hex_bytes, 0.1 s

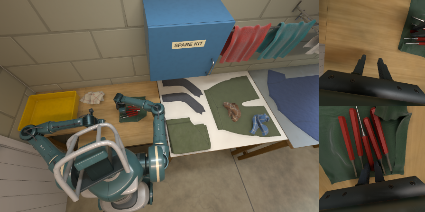R -263 1063 537, 0 100 1, 16 1 -99, 14. L -403 987 386, -3 97 26, 99 1 10, 34. Base. Camera 1080, 2 87 49, 100 -2 0

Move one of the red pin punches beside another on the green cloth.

8007FF7B3800800800EA1800800800800800800B02800800800
